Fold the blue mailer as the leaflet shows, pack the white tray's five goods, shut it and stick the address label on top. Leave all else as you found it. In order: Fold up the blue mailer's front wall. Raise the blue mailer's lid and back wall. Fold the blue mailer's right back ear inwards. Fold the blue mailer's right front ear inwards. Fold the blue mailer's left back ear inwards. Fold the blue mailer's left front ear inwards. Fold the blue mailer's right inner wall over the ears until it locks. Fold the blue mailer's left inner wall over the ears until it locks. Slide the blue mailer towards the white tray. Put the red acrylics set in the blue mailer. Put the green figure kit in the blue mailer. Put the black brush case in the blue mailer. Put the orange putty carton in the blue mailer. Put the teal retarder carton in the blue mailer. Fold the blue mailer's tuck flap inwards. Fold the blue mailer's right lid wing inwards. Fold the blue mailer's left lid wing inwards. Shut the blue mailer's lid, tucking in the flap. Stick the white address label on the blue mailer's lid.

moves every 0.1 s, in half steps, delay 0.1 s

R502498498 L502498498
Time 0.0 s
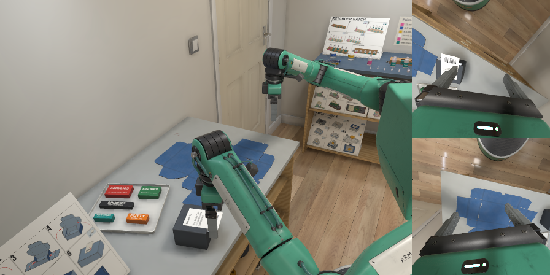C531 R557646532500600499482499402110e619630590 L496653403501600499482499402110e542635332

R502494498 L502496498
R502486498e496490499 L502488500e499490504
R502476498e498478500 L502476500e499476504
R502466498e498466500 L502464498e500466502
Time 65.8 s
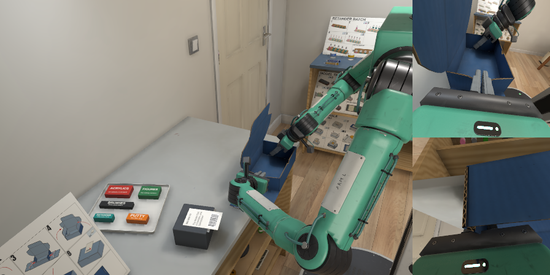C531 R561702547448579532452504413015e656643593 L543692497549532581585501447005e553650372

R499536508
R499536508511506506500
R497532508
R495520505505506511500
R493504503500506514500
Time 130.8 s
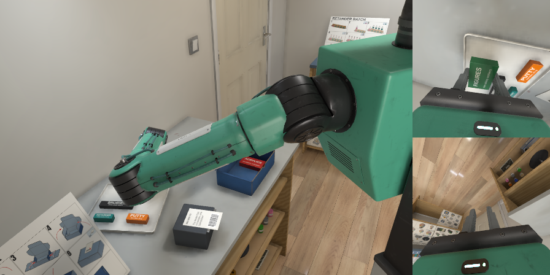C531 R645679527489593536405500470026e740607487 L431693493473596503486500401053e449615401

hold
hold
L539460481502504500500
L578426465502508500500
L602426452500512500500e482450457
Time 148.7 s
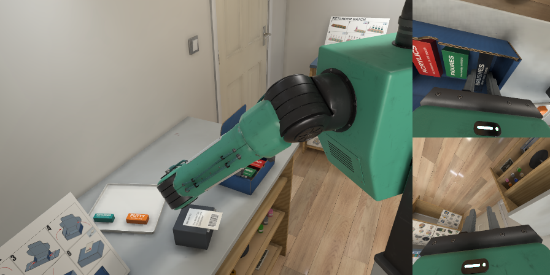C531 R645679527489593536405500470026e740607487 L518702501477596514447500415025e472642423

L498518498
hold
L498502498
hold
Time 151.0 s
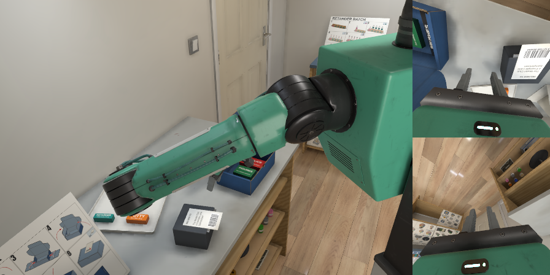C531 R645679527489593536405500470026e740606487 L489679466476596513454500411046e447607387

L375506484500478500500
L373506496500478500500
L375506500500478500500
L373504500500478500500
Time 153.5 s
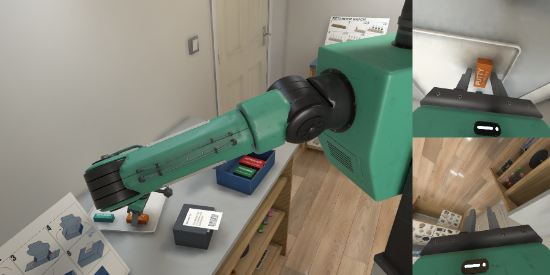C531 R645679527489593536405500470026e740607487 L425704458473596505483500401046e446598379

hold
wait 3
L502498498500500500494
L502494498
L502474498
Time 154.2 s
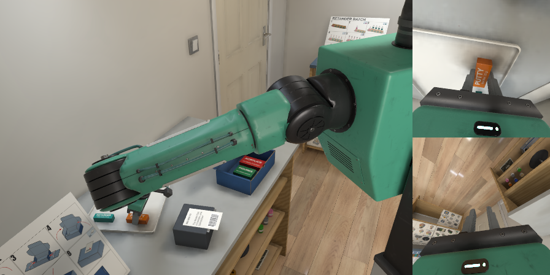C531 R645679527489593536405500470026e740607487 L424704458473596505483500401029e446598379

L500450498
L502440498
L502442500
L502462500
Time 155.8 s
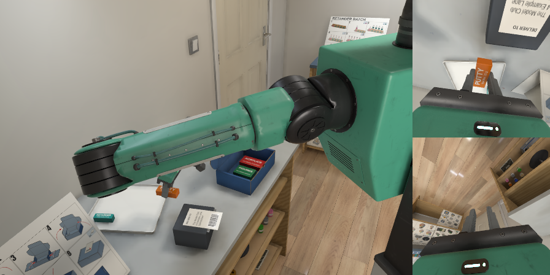C531 R645679527489593536405500470026e740607487 L461678463474596510464500407029e444590377

L637498516500526500500e507572535
L634498523500526500500e515590549
L630498535498524500500
L605498554498516500500
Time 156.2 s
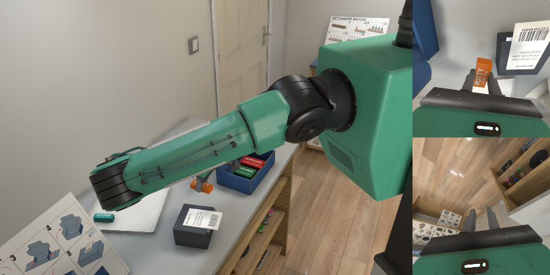C531 R645679527489593536405500470026e740606487 L490678468476596515447500415029e448608387

L586498573
L575500584
L570500587
L568500589e551560606
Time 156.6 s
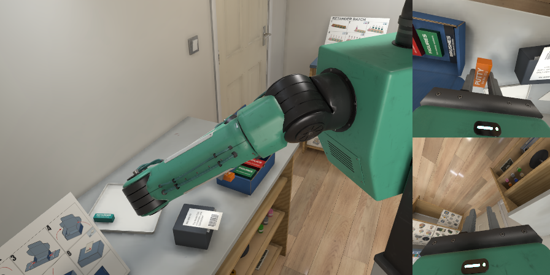C531 R645679527489593536405500470026e740606487 L507678485477596515444499417029e458629408

L566500588502500498500
L566498590
L566500588
L566500586
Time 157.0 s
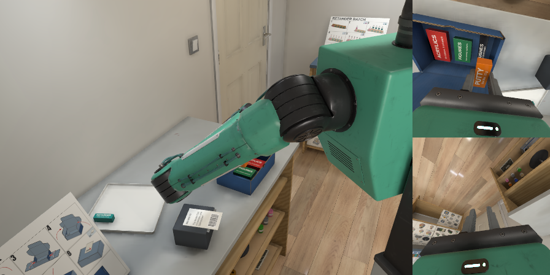C531 R645679527489593536405500470026e740606487 L521679505477596515445500417029e471638430

L566500586
L564504588e568506589
L557514583e563502578
L536540562e550506548
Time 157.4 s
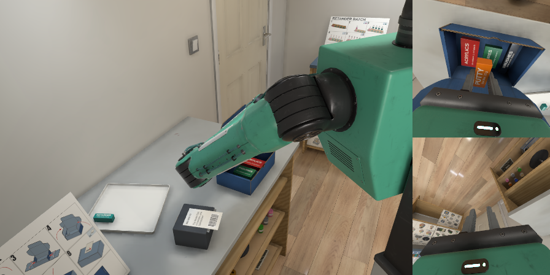C531 R645679527489593536405500470026e740606487 L535680524477596515445500417029e486641449

L511566536e532514515
L494572515e517516496
L490564503e509514491
L492550497
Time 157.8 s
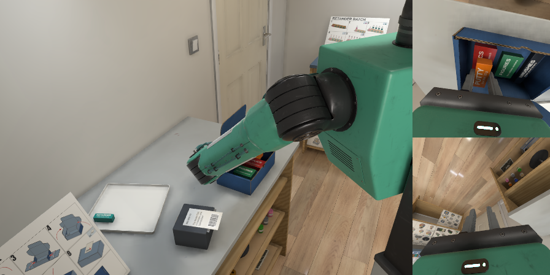C531 R645679527489593536405500470026e740606487 L536695530477596515445500417029e490644450

L496534497
L498518498500500500500
hold
hold
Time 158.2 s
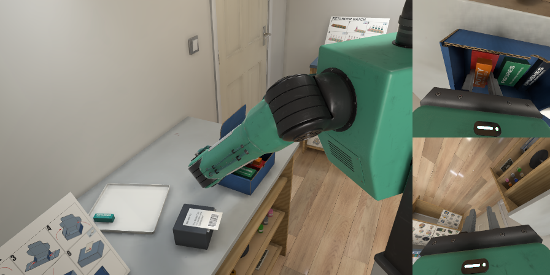C531 R645679527489593536405500470026e740606487 L536699530477596516445500417029e491645449

hold
hold
L498500498500500500514
L498500498500500500510
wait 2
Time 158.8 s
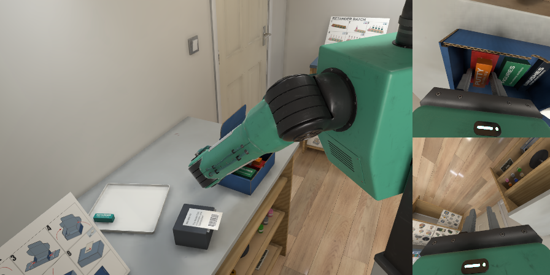C531 R645679527489593536405500470026e740606487 L536700530477596515445500417039e491645449

L501474496
L503430494
L491406478
L471412451500498500500e452476483
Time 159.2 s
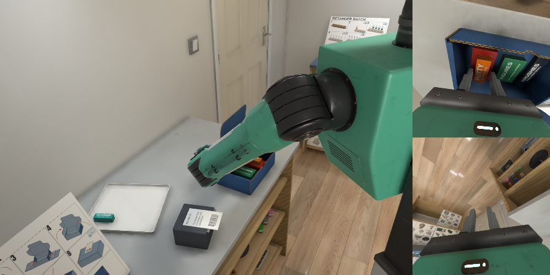C531 R645679527488593536405500470026e740606487 L536688528477596516444500417039e489643449

L447438422
L430472401500496500500
L419492387498496500500
L418496385498496500500e423472392
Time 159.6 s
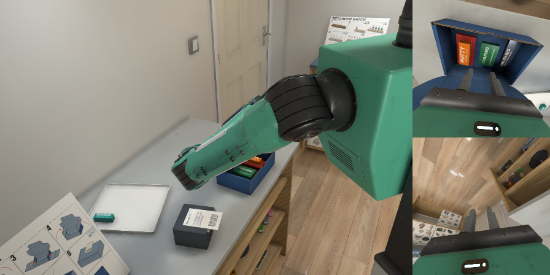C531 R645679527489593536405500470026e740606487 L525680512477596516446501416039e473639433

L418496385500496500500e424458386
L418496385500496500500e428448380
L418496385498496500500e431434377
L417496389498496500500e438418382
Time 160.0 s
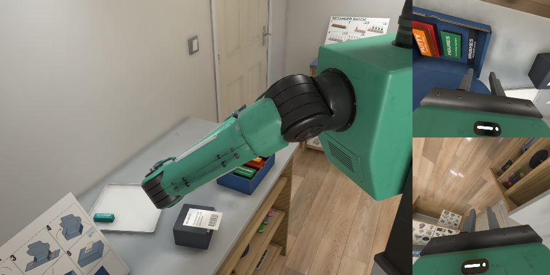C531 R645679527489593536405500470026e740606487 L507679488477596515448501415039e457628407

L408496398500494502497e444400385
L393498416500490502500
L382500447500488500500
L371502473500484500500
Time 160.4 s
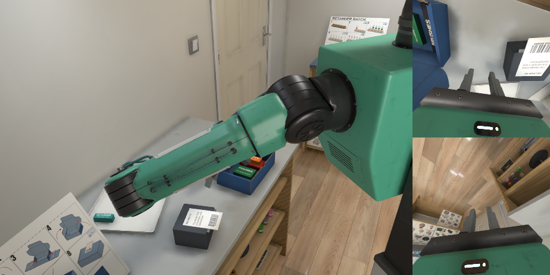C531 R645679527489593536405500470026e740607487 L486678468475596513453500412036e447605385

L364504490500482500500
L363504496500482500500
L363504496500482500500
L367502497500482500500
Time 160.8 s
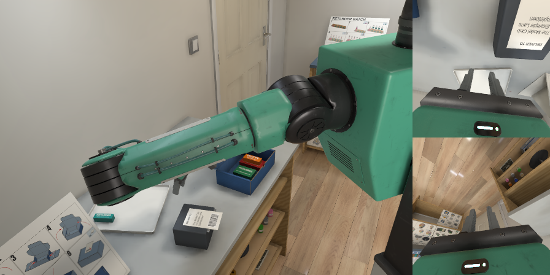C531 R645679527489593536405500470026e740607487 L457680467474596510465500406036e444592379

L365502497500482500500
L367502497500482500500
L363504496500482502500
L367508495500482502500
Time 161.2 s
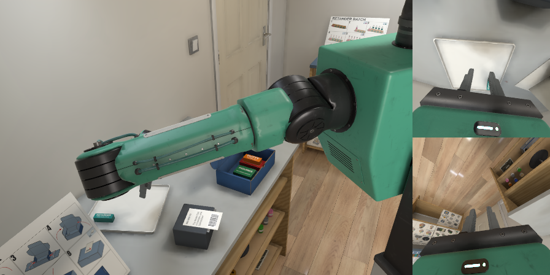C531 R645679527489593536405500470026e740607487 L427681467474596506478500402036e444591379

L378516492502486500500
L399532485502490500500
L422546481e503532523
L435556476
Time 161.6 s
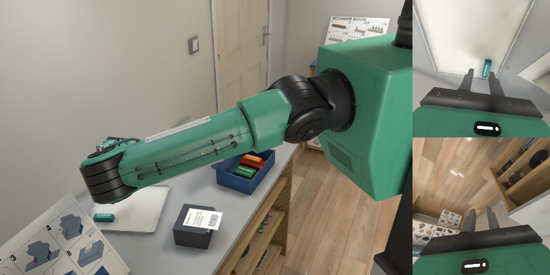C531 R645679527489593536405500470026e740607487 L402687465474596504488501401036e445597383

L456546480
L485524490500500502500
L500504498
L504496499
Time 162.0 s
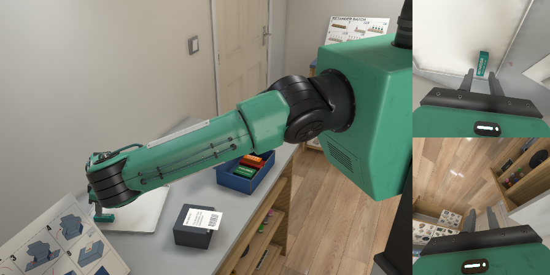C531 R645679527489593536405500470026e740607487 L394695462473596504488500401036e445601385

hold
hold
L500518498
L498538500
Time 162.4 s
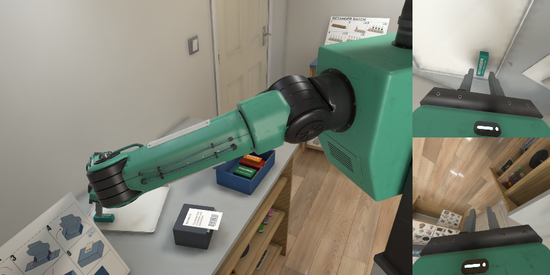C531 R645679527489593536405500470026e740607487 L394695462473596504488500401036e445601385

L500544500
L502534498
L502518498
hold
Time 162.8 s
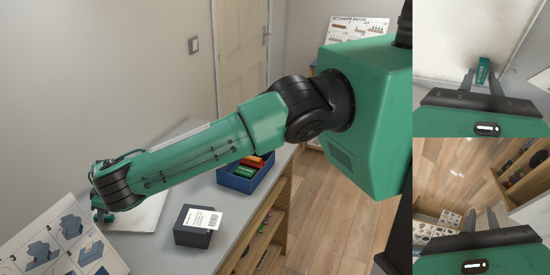C531 R645679527489593536405500470026e740607487 L393704462473596504488500401036e447607387

hold
L504496499500500500480
hold
hold
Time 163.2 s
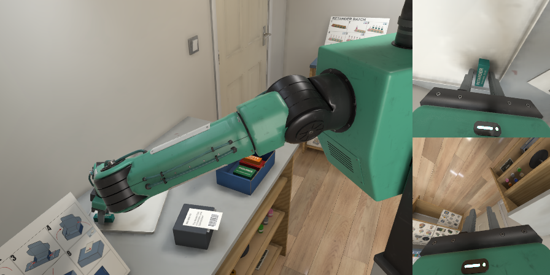C531 R645679527489593536405500470026e740607487 L394704462473596504488500401021e447607387

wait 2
L502498498500500500493
L500494498500500500504
L500474498
L502450500
L502438498
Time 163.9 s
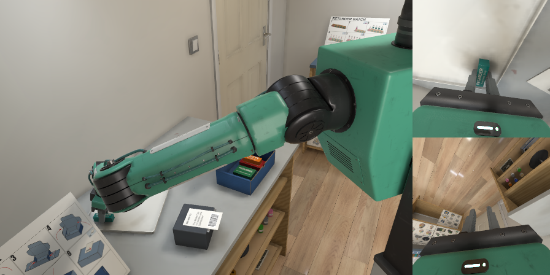C531 R645679527489593536405500470026e740607487 L393700462473596504488500401021e446603386

L502442498
L502464498
L502486498
hold
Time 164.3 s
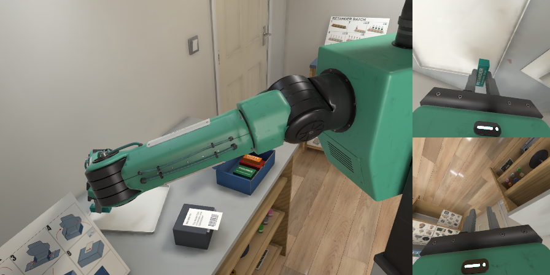C531 R645679527489593536405500470026e740607487 L394691462473596504488500401021e445599384

hold
L544464502500504500500
L590434505500508500500
L615434504500512502500
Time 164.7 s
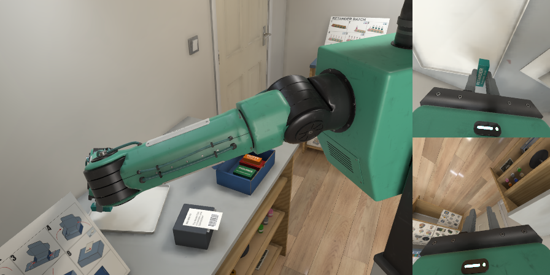C531 R645679527489593536405500470026e740607487 L399687462473596504486500401021e444592380

L624456506500516500500
L626478508500518498500
L628492508500518498500
L632500507498518500500
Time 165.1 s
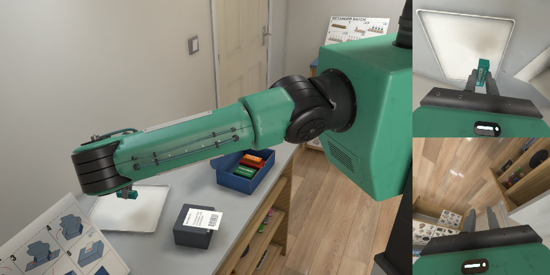C531 R645679527489593536405500470026e740607487 L426679464473596507474500403021e444585376

L632498507498518500500
L632496507500520498500
L632498507500520498500
L632500507500518500500
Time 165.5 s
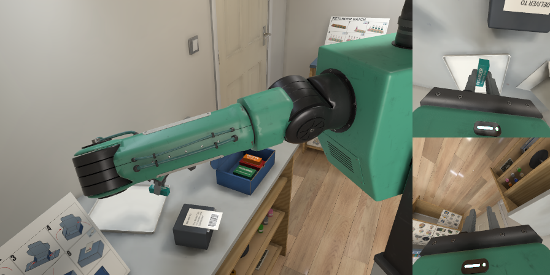C531 R645679527489593536405500470026e740607487 L454678465475596511461500408021e444590378

L632498507500518500500e508562531
L631498513500520500500
L628498523500518500500
L614500539500512500500
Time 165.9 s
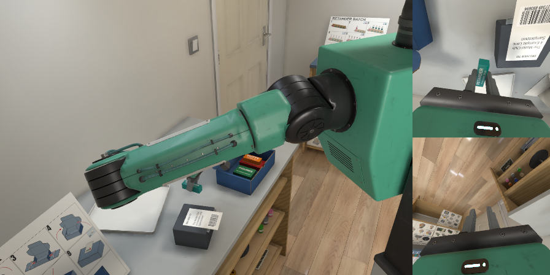C531 R645679527489593536405500470026e740607487 L483678468476596514448500415021e447607386

L593500558
L580500572
L573500579e548580600
L569500583e550564602
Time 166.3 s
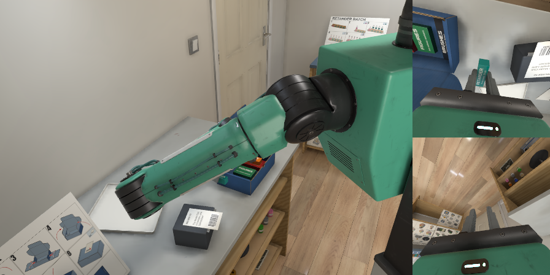C531 R645679527489593536405500470026e740606487 L502678481477596515445500417021e457628405

L569500583
L567500580
L567500580
L565508580
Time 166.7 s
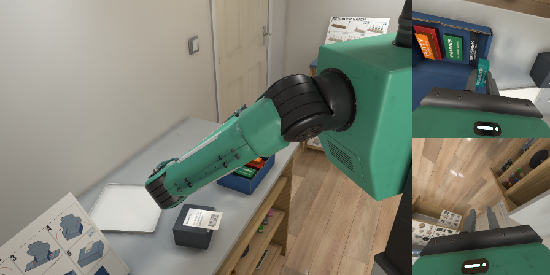C531 R645679527489593536405500470026e740606487 L517679499476596515445499416021e470638426

L558520575
L533546553500502498500e538516544
L506568529e519512511
L493570509e509514493
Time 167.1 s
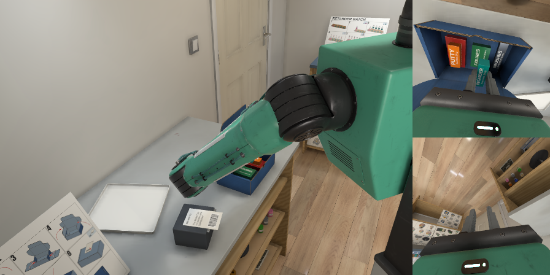C531 R645679527489593536405500470026e740606487 L527688514477596515444499417021e479643436

L492558501e508512489
L494546497502500500500
L496532497
L498518498
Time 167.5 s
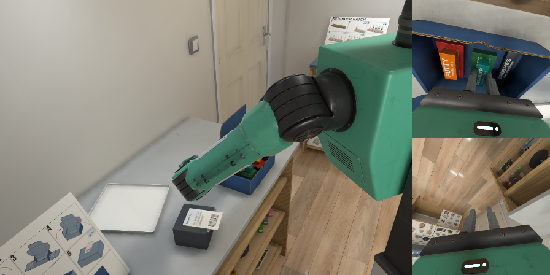C531 R645679527489593536405500470026e740606487 L526698515477596515444500417021e480645434

hold
hold
hold
L498506498500500500514
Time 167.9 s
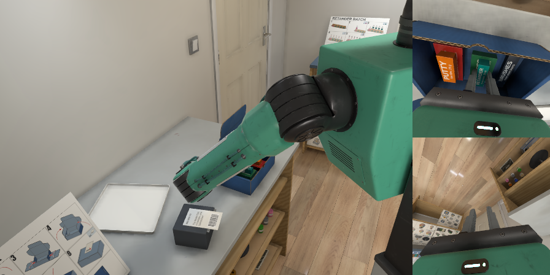C531 R645679527489593536405500470026e740606487 L526699515477596515444500417023e480645434

L498506498500500500509
hold
hold
R487490490490512511500 L501476496
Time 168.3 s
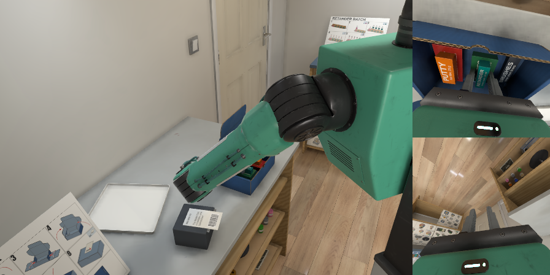C531 R645679527489593536405500470026e740606487 L526700515477596515444500417030e480645434

R462476480471534530500 L505438493
R445466476459550543500 L510410489
R439462475455556548500 L515408482500498498500e489482517
R439460473455556548503 L519428481505486482515e488492496
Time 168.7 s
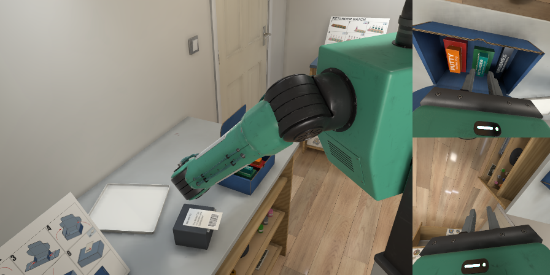C531 R635673523471594517405470506026e739607488 L528684513478596516445501417030e478643436

R439460475457554548500 L523462479512468457500
R437458475457554548500 L525484479517456440520
R437456477455554548500 L526490477519452436500
R440456479457552548500 L527492478519452436513
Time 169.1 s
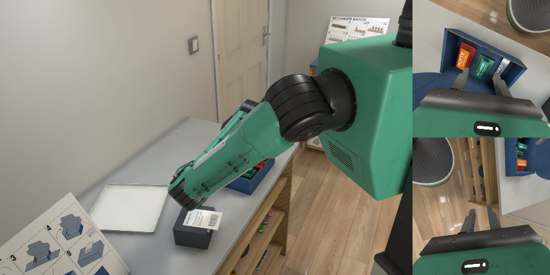C531 R622664518444583505432451554029e740608485 L534678509509597524476526406058e477648422

R440456481456554550500 L529494478520452434500
R442454481454554550500 L527494480519452436514e517530383
R442454483455554548500 L525492479521452436500e527526383
R455466487466542538500e496528483 L519492483517464452500
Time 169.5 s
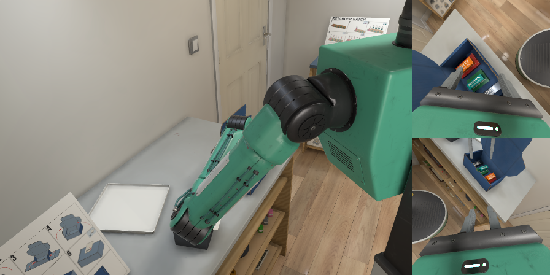C531 R609655515421560509480459589029e741612481 L540676505540579546527538412085e481654397

R479482491485520520500 L508496489507482477500
hold
R500500502500500500500
hold
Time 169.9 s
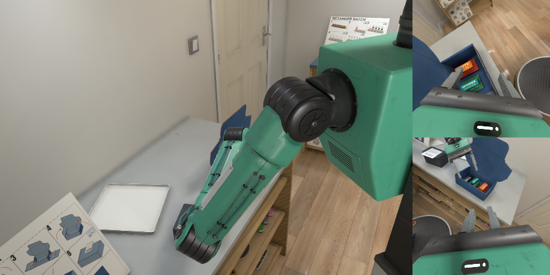C531 R606653514417554513491465593029e741614480 L541676504544573552538538415085e483655391

hold
hold
hold
R499498496 L501500496
